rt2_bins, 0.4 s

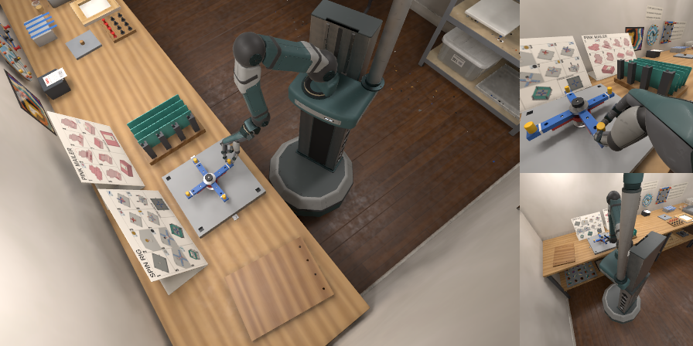R 462 -190 911, 65 23 -73, 28 -96 -4, 4, tips 15 33 124, 16 59 125, 7 45 63. Base. Camera 844 347 2100, -31 -30 -90, -57 82 -8

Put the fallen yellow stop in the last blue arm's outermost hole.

0 128 127 124 128 128 128 255 128 128 128 128 128 128 128 128 128 128 128 128
